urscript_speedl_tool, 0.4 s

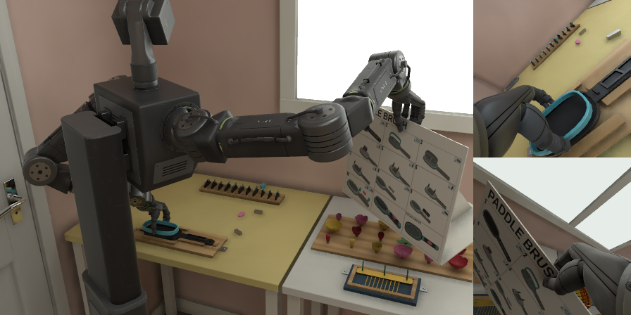R 405 475 1247, 0 100 0, 80 0 59, 0, tips 12 31 105, 16 43 106, 4 41 102, -10 37 101, -23 41 92. L -294 916 1538, 0 100 0, -39 0 -92, 62, tips 12 -2 105, 20 -76 106, 5 -77 105, -8 -36 47, -19 -35 43. Base. Camera 1758, -1 40 92, 100 4 0

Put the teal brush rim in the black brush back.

speedl(in_tool([0.000, 0.000, 0.000, 0.00, 0.00, 0.00]), a=5) # right
rq_move(255) # right
set_thumb([0.000, 0.000, 0.000]) # right
set_index([0.000, 0.000, 0.000]) # right
set_middle([0.000, 0.000, 0.000]) # right
set_ring([0.000, 0.000, 0.000]) # right
set_little([0.000, 0.000, 0.000]) # right
speedl(in_tool([0.013, -0.004, 0.013, 0.04, -0.08, -0.03]), a=5) # left
rq_move(106) # left
set_thumb([0.000, 0.000, 0.000]) # left
set_index([0.000, 0.000, 0.000]) # left
set_middle([0.000, 0.000, 0.000]) # left
set_ring([0.000, 0.000, 0.000]) # left
set_little([0.000, 0.000, 0.000]) # left
set_base([0.000, 0.000, 0.000])
